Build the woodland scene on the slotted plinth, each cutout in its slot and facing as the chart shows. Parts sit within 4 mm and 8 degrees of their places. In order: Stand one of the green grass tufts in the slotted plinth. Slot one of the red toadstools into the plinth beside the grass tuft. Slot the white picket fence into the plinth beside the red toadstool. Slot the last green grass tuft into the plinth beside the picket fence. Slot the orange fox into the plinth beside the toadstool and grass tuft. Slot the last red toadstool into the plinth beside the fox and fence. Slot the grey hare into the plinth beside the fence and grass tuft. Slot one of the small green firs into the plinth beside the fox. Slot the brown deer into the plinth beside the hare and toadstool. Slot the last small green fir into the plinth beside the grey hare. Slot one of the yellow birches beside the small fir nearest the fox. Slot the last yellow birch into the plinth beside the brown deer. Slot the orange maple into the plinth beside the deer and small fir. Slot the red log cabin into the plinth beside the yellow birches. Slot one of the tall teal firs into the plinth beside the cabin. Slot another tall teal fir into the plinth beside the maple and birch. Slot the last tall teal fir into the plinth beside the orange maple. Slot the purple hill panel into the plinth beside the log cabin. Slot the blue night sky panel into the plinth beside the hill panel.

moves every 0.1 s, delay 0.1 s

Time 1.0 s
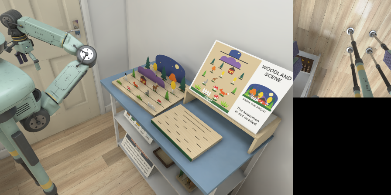C540 R354642483500600500583500444120e434623471

hold
B503501497
B512503490
B525507480
B539510469
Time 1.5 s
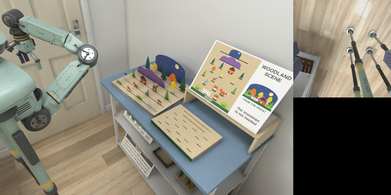C540 R357642486500600500582500443120e436623472

B549512461
B557513455
B562514450
B565515447
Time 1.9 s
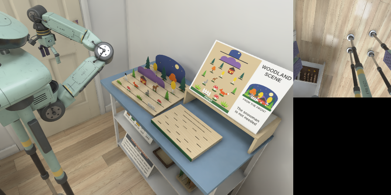C540 R384642507500600500573500432120e461623483

B564514448
B562514450
B555513455
B546511463
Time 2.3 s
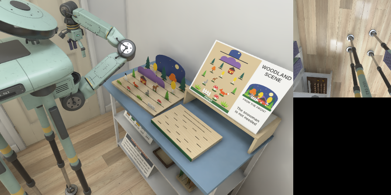C540 R412642523499600500564500423120e481623488

B536509471
B525506480
B511503490
hold
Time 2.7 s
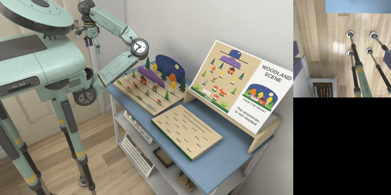C540 R429643531499600500558500418120e498623492

hold
hold
hold
hold
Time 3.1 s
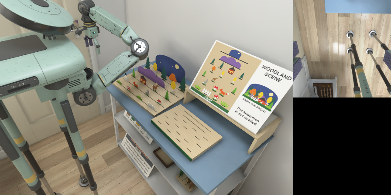C540 R429642531500600500558500418120e498623491

hold
R508503495500502500460e506497486
R519507490500505500460e513495469
R532512482500513500460e521502456
R541517477500521500460e525512449
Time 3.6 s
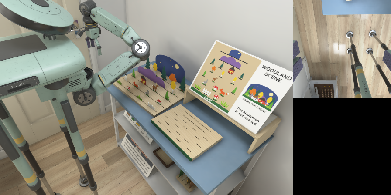C540 R432644529500600500555500416116e501622485

R548522473500529500460
R551526471500534500460
R551529471499537500460e514516426
R551530472499538500460e502504416
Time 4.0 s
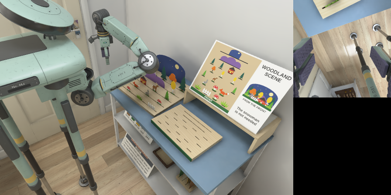C540 R453654516500600501512501401078e512630453

R550530472499537499460e488492413
R550533471500538499460e484499420
R550535472500537499500e485511434
R549536473500534500500e486519446
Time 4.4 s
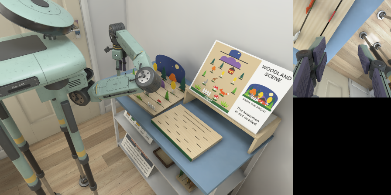C540 R472666506500600500465500406046e508629427

R546537474500529500500
R541536477500524499500
R533532482500516499500
R526528486500510499500
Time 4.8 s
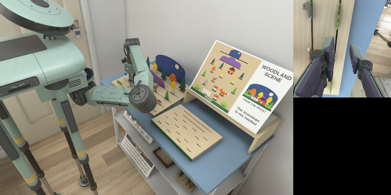C540 R492683494499600500427500432024e501640404

R516521492500504499500
R507515497
R502508499
hold
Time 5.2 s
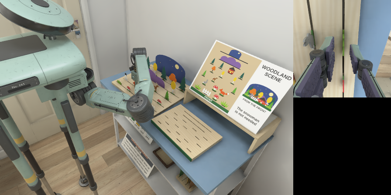C540 R498691490500600500423500436024e500644401

hold
hold
R498506501
R497513501
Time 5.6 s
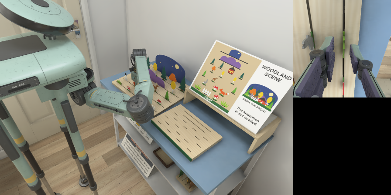C540 R498692490500600500423500436024e500645401

R498518500
R499519500
R499515500
R500509500
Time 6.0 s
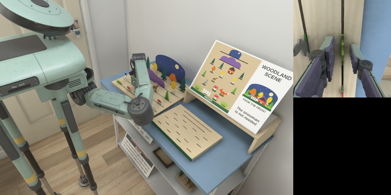C540 R497699491500600500423500436024e500648401

hold
R500501500
hold
R500500500500500500476
hold
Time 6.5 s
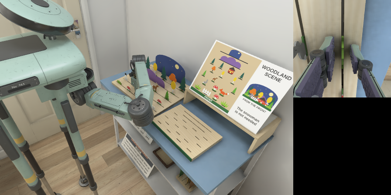C540 R497700491500600500423500436024e500649401

hold
hold
hold
hold
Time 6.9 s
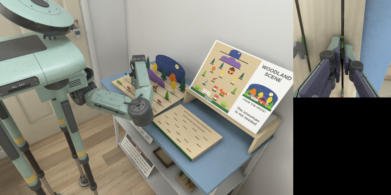C540 R497700490500600500423500436003e500649401

hold
hold
R500495500
R500487500
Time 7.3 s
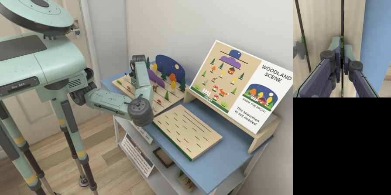C540 R497700490500600500423500436003e500649401

R500480500
R500476500
R500479500
R500490500
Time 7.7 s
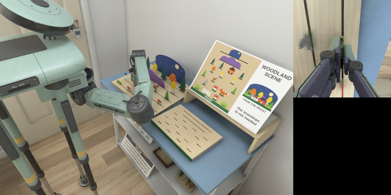C540 R497691490500600500423500436003e500645401

hold
hold
R503493494
R508485487e487486487
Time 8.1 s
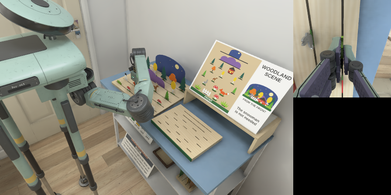C540 R497689490500600500423500436003e499644401

R516480475e476480476
R523480464e471487470
R527482458500501500500e465487467
R529484454e466491470
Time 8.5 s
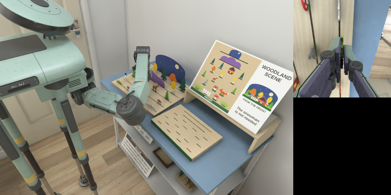C540 R506681476500600501423500436003e487637389

R530487452499502500500e465489474
R531490451e467492477
R531494452499502500500e472496481
R531496452e478502484
